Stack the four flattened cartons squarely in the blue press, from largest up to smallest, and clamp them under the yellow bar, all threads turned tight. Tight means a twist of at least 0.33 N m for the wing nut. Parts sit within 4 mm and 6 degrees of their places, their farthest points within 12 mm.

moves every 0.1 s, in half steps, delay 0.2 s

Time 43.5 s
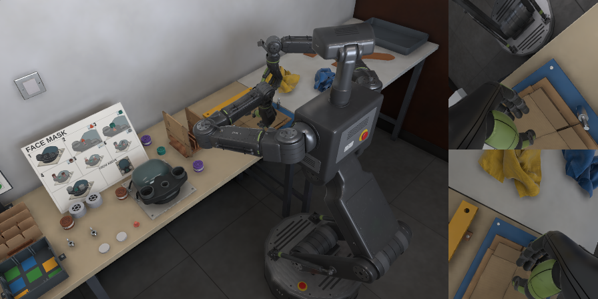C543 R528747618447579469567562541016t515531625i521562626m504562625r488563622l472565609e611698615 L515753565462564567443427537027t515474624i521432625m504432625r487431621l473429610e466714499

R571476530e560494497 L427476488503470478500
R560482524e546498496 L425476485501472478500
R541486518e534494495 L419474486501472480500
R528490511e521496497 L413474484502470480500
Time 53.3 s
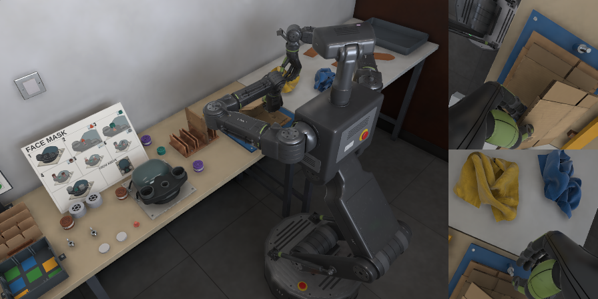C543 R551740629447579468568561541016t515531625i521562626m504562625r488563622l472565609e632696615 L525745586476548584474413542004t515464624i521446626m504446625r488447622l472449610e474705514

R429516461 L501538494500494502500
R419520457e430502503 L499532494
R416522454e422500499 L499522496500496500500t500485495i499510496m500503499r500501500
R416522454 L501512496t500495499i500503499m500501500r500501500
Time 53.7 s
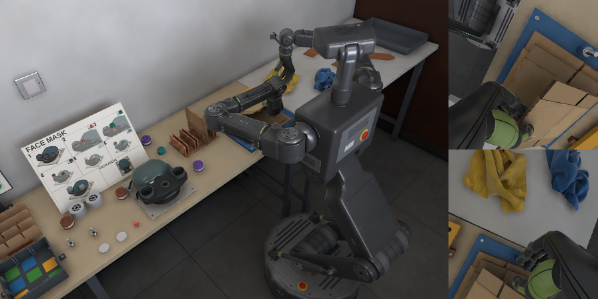C543 R541743624447579468568562541016t515531625i521562626m504562625r488563622l472565609e623697616 L525752585473548584474413541004t515464624i521446626m504446625r488447622l472450610e475709515

R422524456 L503506497498500502500t500501500i500499500m500499500r500499500l500499500
R432532458 L503502495496502501500t500503500i500497500m500497500r500497500l500496500
R442542458 L505504495495504503500t500505500i500495500m500495500r500495500l499495500
R453548463 L506512493495504505500t500508500i500489500m500491500r500491500l500485500
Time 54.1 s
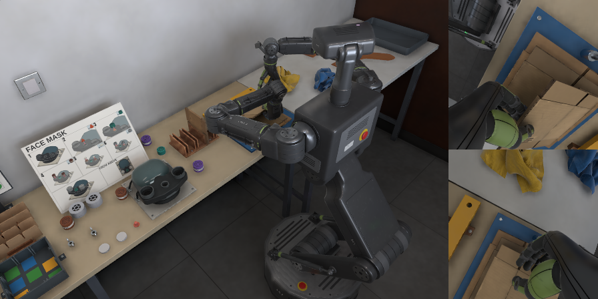C543 R525748616447579468568561541016t515531625i521562626m504562625r488563622l472565609e606698615 L525755585472548583473413541005t515465625i521445626m504446625r488447622l472449610e476711515

R462550467 L508520492493504505500t500503500i500492499m500493500r500491500l500489500
R471546473 L509532490488504506500i500496499l500492500
R480540479 L509540490488506506500l501497499
R490530490e487510495 L508532492491504504500i500501500
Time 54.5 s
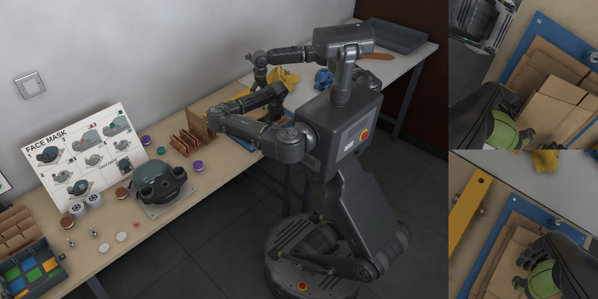C543 R512758607447579468568562540016t515531625i521562626m504562625r488563622l472565609e595703612 L526758584472550582476414545019t515472625i521437626m504438625r488439622l471439610e477711517

R497520495 L505520495495502503500l501499500
R501510496 L503508497498502502500
R501510496
R501508496m500503502 L504498493500500500500i500502500
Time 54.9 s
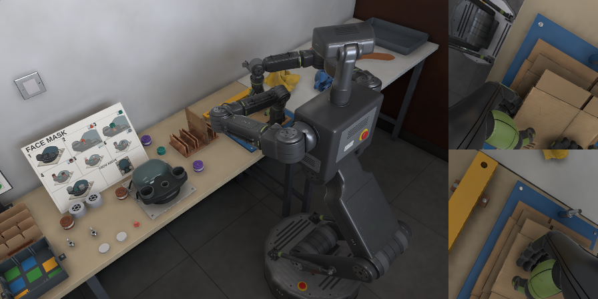C543 R509766604447579468567562540015t515531625i521562626m504561624r488563622l472565609e592706611 L528766583473556579481417553021t515471625i521435625m504436625r488435622l472434609e479714518

R501508496m499505503 L509496488
R501508496m499506503 L517496477m499501500
R501510494m499507503 L523494470t500502500i500501500m499499500r500499499l500498500
R501510494m500508503 L526490467i500501499
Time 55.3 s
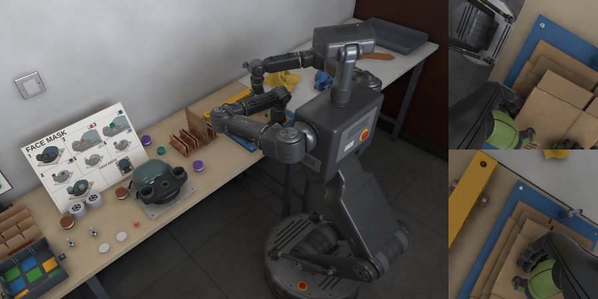C543 R509767604447579468568561541013t515531625i521562626m504558624r488562622l472565609e592706611 L529767581473556578482417553021t515471625i521434626m504435626r488435622l473434609e480714519

Rm500509503 L526486469t500502500i500501499m500497500r500497500l500497500
R501498496 L520478474i500499500
R501490496 L513470478i500498500m501499500
R500480498 L507466485
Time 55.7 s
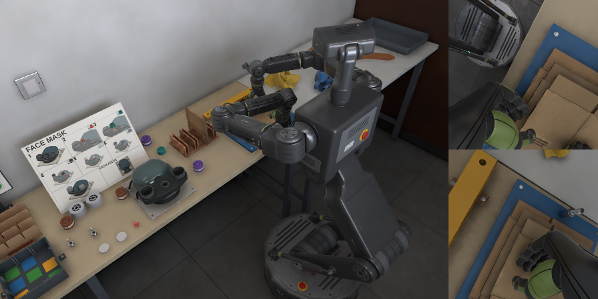C543 R509768604447579468568561541015t515531625i521562626m504561625r488563622l472565609e592707611 L534765575473556579482417553024t515473625i521435625m503434626r488433621l473431609e481714520

R502472498 L502468490
R502480498m500497499 L502480492
R500490498
Rm500496499 L500498498
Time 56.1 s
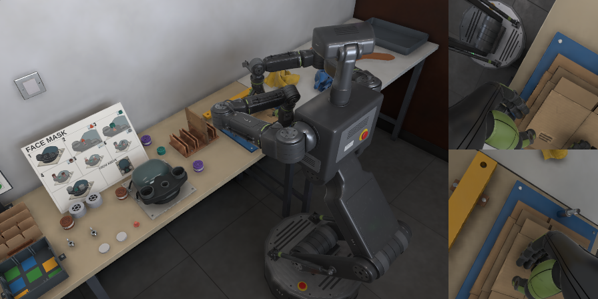C543 R509765604447579468568562540018t515531625i521562626m504566627r488563622l472565609e592706611 L536759572473556578482417553025t515473625i521433625m504433626r488432622l473430609e481711521

Rm500498499
hold
hold
hold
R499498496
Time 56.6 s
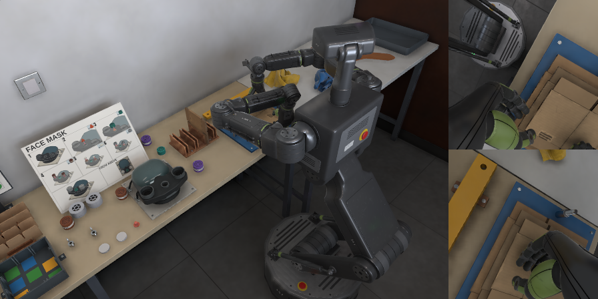C543 R509764604447579468567562540015t515531625i521562626m504562625r488563622l472565609e592705611 L536758572473556578482417553025t515473625i521433625m504433626r488432622l473430609e481710521

hold
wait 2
R506486501 L497496497500496498500
R511472507 L490496498501492494500t500501500i500499500l500499500
R520454513 L482494498500486490500
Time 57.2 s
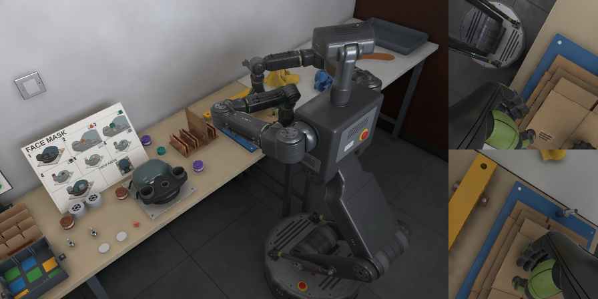C543 R509763604447579468567562540015t515531625i521562626m504562625r488563622l472565609e592705611 L536758572473556578482417553025t515473625i521433625m504433626r488432622l473430609e481710521

R532444520 L476492497501480486500
R549442529 L470488497502476482500
R563446537e560472514 L466488496502472480500t500501500m500499500
R576456544e575474513 L464488498503470478500
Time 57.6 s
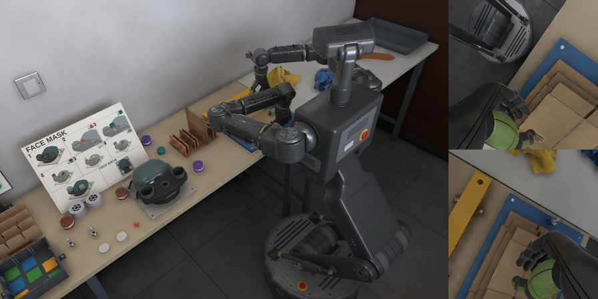C543 R513755607447579468567562540015t515531625i521562626m504562625r488563622l472565609e597701613 L533757572469558576471419550027t515474625i521432625m504433626r488432622l473430609e478711517

R586466546 L462488497503472478500
R591472549 L462486497503472478500
R589474549 L460486497502470480500
R581478543 L456486496502470480500
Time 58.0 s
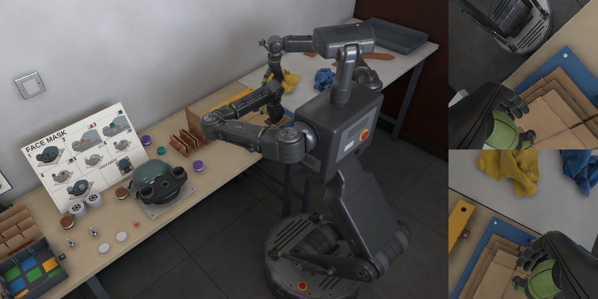C543 R529746617447579468567562540015t515531625i521562626m504562625r488563622l472565609e613697615 L524755571464562570448425540028t515475625i521432625m504432626r488432622l473430609e472714509

R566480533 L450486495503470478500
R546486523 L442484495503472478500
R529490515 L433480495503472478500
R515494505 L430480494501470478500
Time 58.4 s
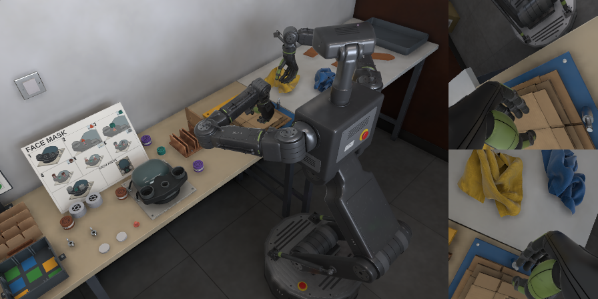C543 R548741627447579468567562541015t515531625i521562626m504562625r488563622l472565609e629696615 L513752570459568561427436523028t515475625i521432625m504432626r488432622l473430609e466716499

R504496501 L430480494501470480500
L429480496502472480500
L427480496503470478500
L428480494503470478500
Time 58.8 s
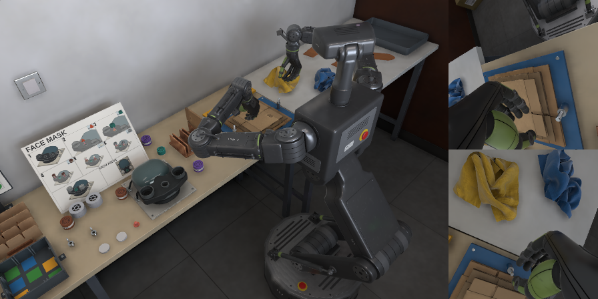C543 R551740629447579468568562541015t515531625i521562626m504562625r488563622l472565609e632696615 L499749569458574553415447507028t515475625i521432625m504432626r488432622l473430609e462716488

L429480496502470480500
L431480497501470480500
L433482495501470480500
L435482496503470478500
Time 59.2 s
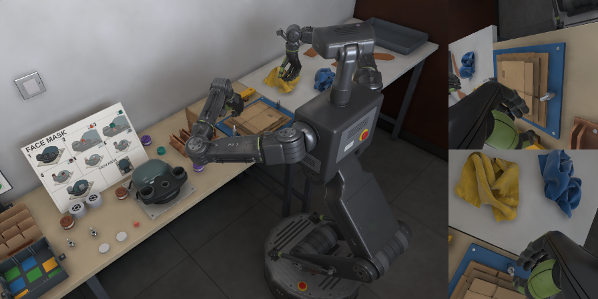C543 R551740629447579468568561541015t515531625i521562626m504562625r488563622l472565609e632696615 L482744568460580544408464483028t515475625i521432625m504432626r488432622l473430609e460716479

L437482496503472478500
L440482495502472480500
L440482495501470480500
L439484497501470480500
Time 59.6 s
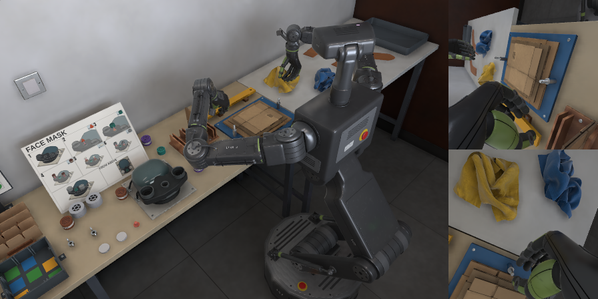C543 R551740629447579468568561541015t515531625i521562626m504562625r488563622l472565609e632696615 L468741568465586537409480463028t515475625i521432625m504432626r488432622l473430609e459716474

L439482497502470480500
L448484496502474482500
L454486496501478486500e498490498
L468490497500484490500
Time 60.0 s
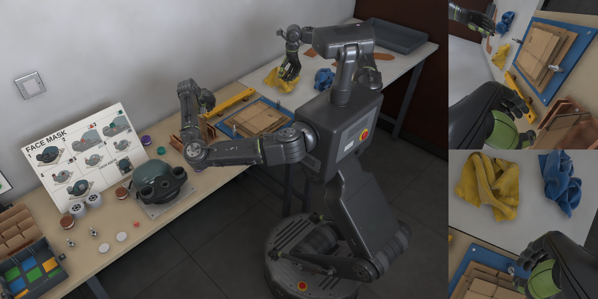C543 R551740629447579468568561541015t515531625i521562626m504562625r488563622l472565609e632696615 L454738567472591531418494443028t515475625i521432625m504432626r488432622l473430609e459716472

L480492496501490494500
L492494498501496496500
L498498498500498500500
L502498498
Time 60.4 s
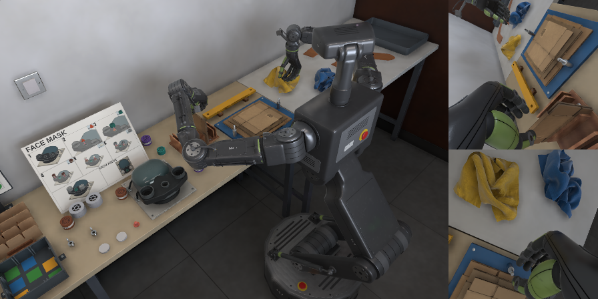C543 R551740629447579469568561541015t515531625i521562626m504562625r488563622l472565609e632696615 L449736566475593529424500435028t515475625i521432625m504432626r488432622l473430609e458714472

hold
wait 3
L502498500
hold
L502498498
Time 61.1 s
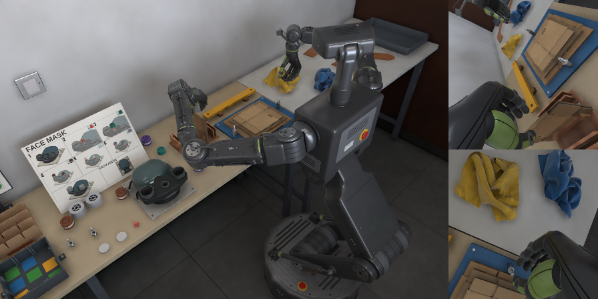C543 R551740629447579468568561541015t515531625i521562626m504562625r488563622l472565609e632696615 L448736566475593528424500435028t515475625i521432625m504432626r488432622l473430609e458714472

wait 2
L498508502t500497499i500501500m500502499r500502500l500503500
L495522505t501491498i500504499m500503499r500505500l500506500
L491536510t500495500i500504500m500505500
L489544514i500504500
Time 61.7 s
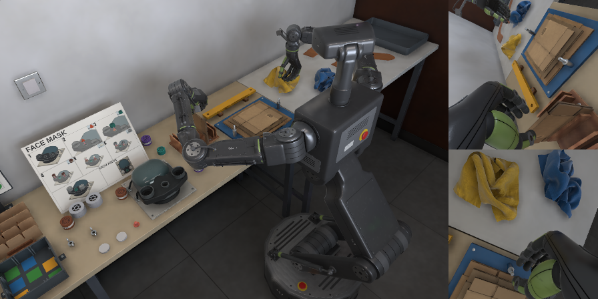C543 R551740629447579468568561541015t515531625i521562626m504562625r488563622l472565609e632696615 L448737567475593528424500435027t515474624i521432625m504432625r488432622l472430609e459714472

L491540512m500503500
L494528507t500496499r500504500l500504500
L497516503t500497500i500503500m500505500r500504500l500505500
L500508502t500497500i500504500r500505500l500506500
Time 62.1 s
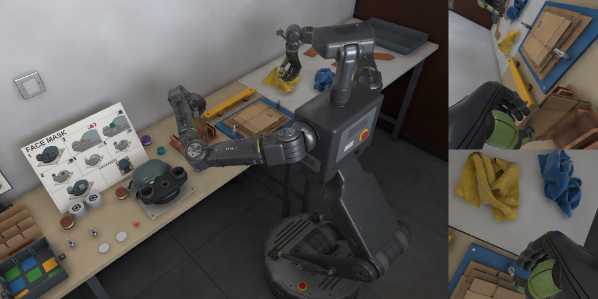C543 R551740629447579468568561541015t515531625i521562626m504562625r488563622l472565609e632696615 L446746570475593528424500435017t515469624i521437625m504437625r488437622l472435609e459718474

L500504500t500498501m500505500r500505500l500506500
Lt500497500i500504500m500505500r500505500l500506500
L500500500t500496500i500504500m500505500r500505500l500505500
Lt499500500i500504500m500503500r500501500
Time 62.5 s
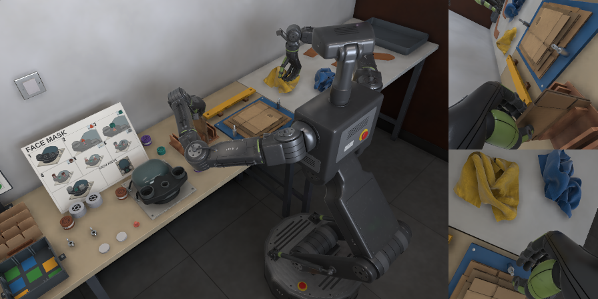C543 R551740629447579468568561541015t515531625i521562626m504562625r488563622l472565609e632696615 L445749570475593528424500435009t515465624i521441625m504442625r488443622l472442610e460719475

Li500504500m500500499
Li500505500
Lt501492498i500502499m500503499r500501499l500501500
Lt502484495i499505497m500505498r500502499
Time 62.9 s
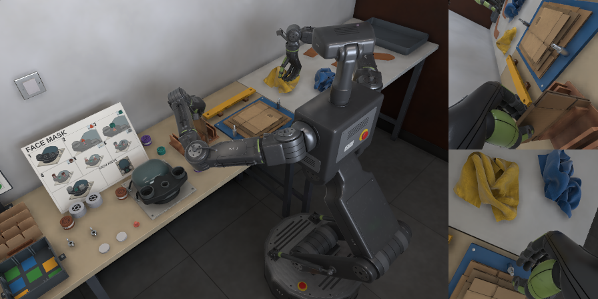C543 R551740629447579469568561541015t515531625i521562626m504562625r488563622l472565609e632696615 L445749570475593528424500435007t515466625i521445625m504445626r488445622l472447610e460719475

Lt502478492i499508496m500506498r500502499
L503488497t502478492i499510496
L503476495t502480492m500506497
L503458495m500507497
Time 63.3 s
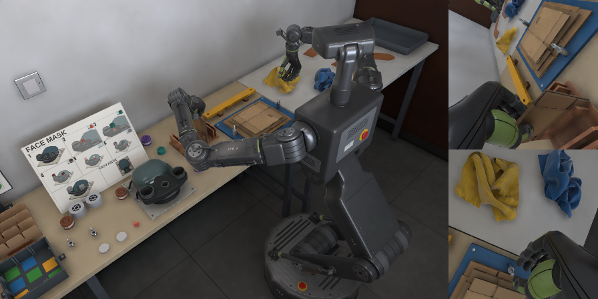C543 R551740629447579468568561541015t515531625i521562626m504562625r488563622l472565609e632696615 L445749571475593528424500435004t515464624i521445625m504445625r488445621l472448610e460719475

L508444494r500503499
L512434492m501507497
L518434494500504502500e495464503
L533446497500510508500e496472507
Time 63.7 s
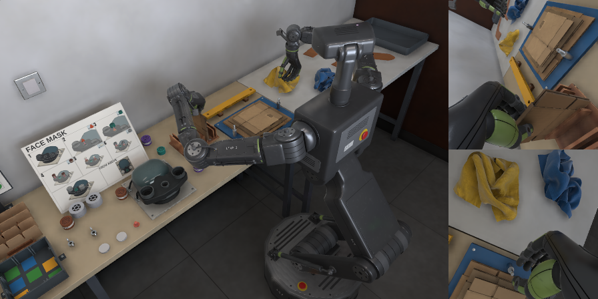C543 R551740629447579468568561541015t515531625i521562626m504562625r488563622l472565609e632696615 L446741570475593528424500435003t515463624i521445625m503445625r487445621l472448610e459716475

L549462501499514512500e499482506
L564480508500520516500
L573494512499526520500
L579502514499528522500
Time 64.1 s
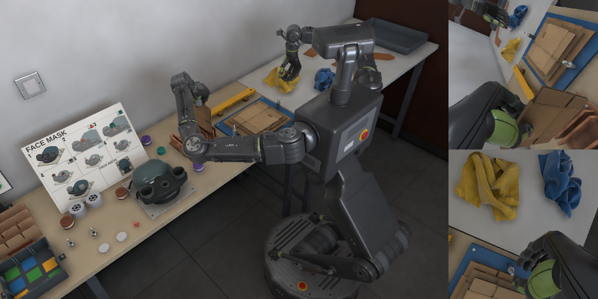C543 R551740629447579469568561541015t515531625i521562626m504562625r488563622l472565609e632696615 L453730569472591530420496440003t516463624i521444625m504446625r487447621l472448610e458711476

L579502512501528521500
L573504510501528521500
L563506510501528523500t500481493i499511495
L554506508499528522500
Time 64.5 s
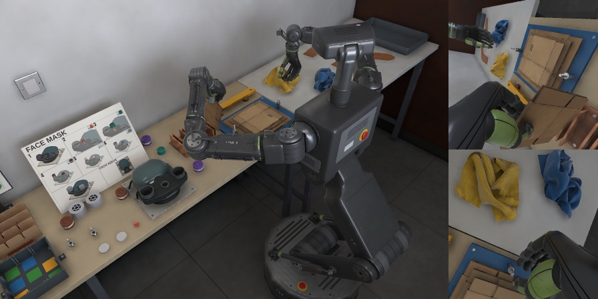C543 R551740629447579468568561541015t515531625i521562626m504562625r488563622l472565609e632696615 L469730573465586536412482457003t516463624i521444625m504446625r487447621l472448610e459710480

L548508507499530520500
L540508505501530521500
L536508504501528523500
L536508504499528522500
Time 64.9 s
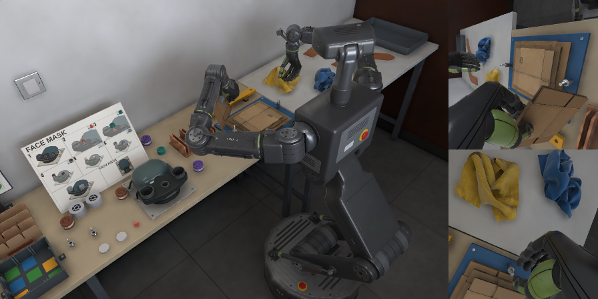C543 R551740629447579468568561541015t515531625i521562626m504562625r488563622l472565609e632696615 L481731576459580545409467476003t516463624i521444625m504446625r487447621l472448610e460710485

L536508504499528522500
L534508504499528522500
L534508504501530523500
L534508504501530521500
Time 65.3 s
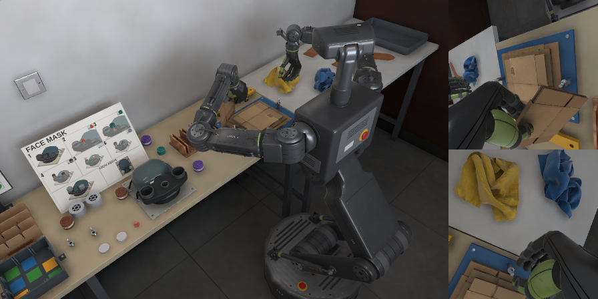C543 R551740629447579468568561541015t515531625i521562626m504562625r488563622l472565609e632696615 L488733578457572554413451496003t516463624i521444625m504446625r487447621l472448610e462709490

L536508504499528520500
L538510506499528522500
L539512507501528523500e512492527
L541516507501528521500e511492525
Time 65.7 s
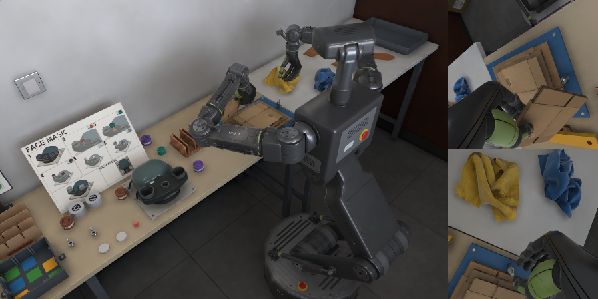C543 R551740629447579468568561541015t515531625i521562626m504562625r488563622l472565609e632696615 L496735579458565563423437514003t516463624i521444625m504446625r487447621l472448610e463709495

L545518508501528521500t500482493m500508496
L549522509501530521500
L551518511503530521500
L551522511503530521500
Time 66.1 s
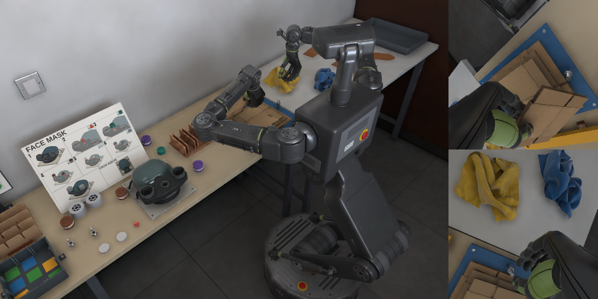C543 R551740629447579468568561541015t515531625i521562626m504562625r488563622l472565609e632697615 L506739582462558572440425529003t516463624i521444625m504446625r487447621l472448610e466707501

L549522511501528521500
L543520510502524519500
L538516506503522515500
L528510504502516511500
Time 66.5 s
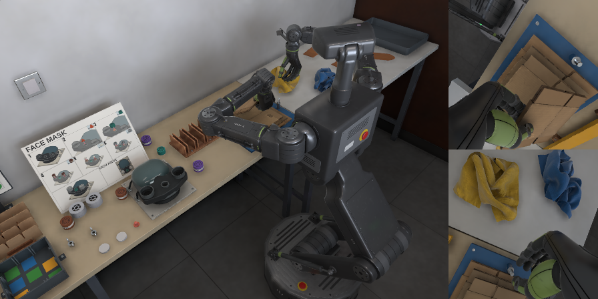C543 R551740629447579468568562541015t515531625i521562626m504562625r488563622l472565609e632696615 L516743585469552580458417537003t516463624i521444625m503446625r487447621l472448610e471708509

L516506502501510506500t499482493
L506502499
L502500498500502502500
hold
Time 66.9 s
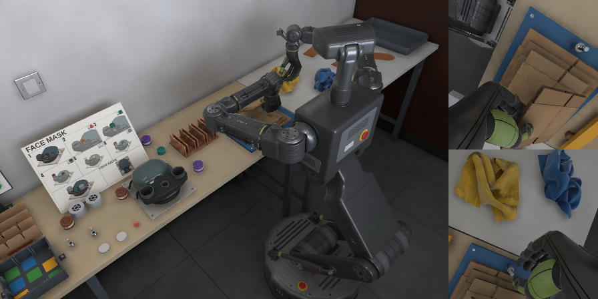C543 R551740629447579468568562541015t515531625i521562626m504562625r488563622l472565609e632696615 L523747588476548584473413542003t515463624i521444625m503446625r487447621l472448610e474708514

hold
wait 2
L499498496
L497498495
hold
